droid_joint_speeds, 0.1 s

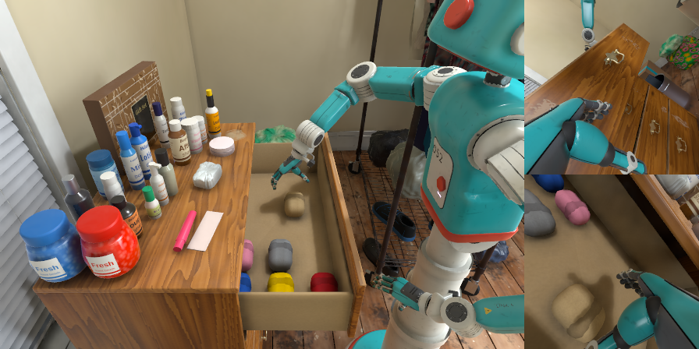R joints 79 58 -110 91 63 -35 50, 367 -214 96, -19 12 -97, 98 3 -19, 63, tips 10 -18 76, 14 79 76, 2 80 77, -8 80 74, -19 77 61. L joints -39 27 -12 103 -58 27 58, 156 92 19, 34 -37 -87, -59 63 -50, 63, tips 10 8 81, 14 -69 82, 3 -70 83, -8 -70 80, -19 -69 68. Torso joints 400. Camera 400 563 699, 5 -81 -58, -100 -3 -5

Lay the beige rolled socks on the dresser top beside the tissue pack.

[-0.01, -0.05, -0.02, -0.09, 0.14, -0.10, -0.09, 0.00, 0.000, 0.000, 0.000, 0.000, 0.000, 0.000, 0.000, 0.000, 0.000, 0.000, 0.000, 0.000, 0.000, 0.000, 0.000, 0.00, 0.00, 0.00, 0.00, 0.00, 0.00, 0.00, 0.00, 0.000, 0.000, 0.000, 0.000, 0.000, 0.000, 0.000, 0.000, 0.000, 0.000, 0.000, 0.000, 0.000, 0.000, 0.000, 0.000]
